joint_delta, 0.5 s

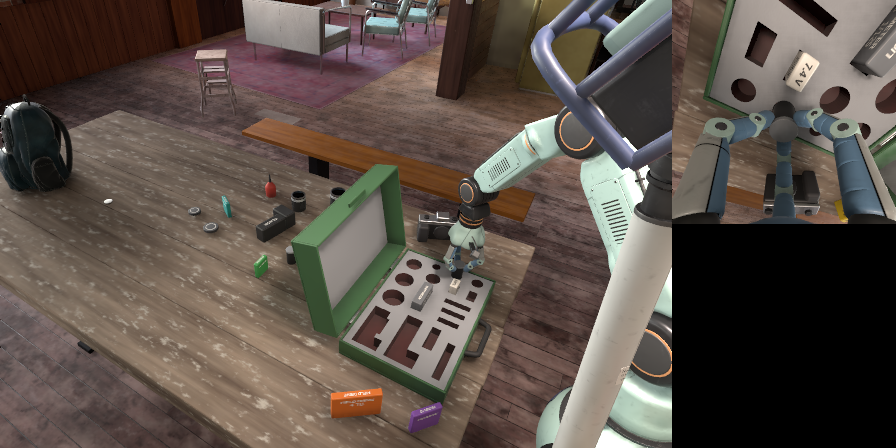R joints -7 32 106 -1 34 -33, 469 57 91, 1 0 -100, 75 66 1, 25, tips 0 -21 146, 18 10 146, -18 10 147. Torso joints 275. Base. Camera -299 671 921, 76 -25 -60, -30 -95 1

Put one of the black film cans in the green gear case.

R500514500500487501485t500506498i490495496m509495496
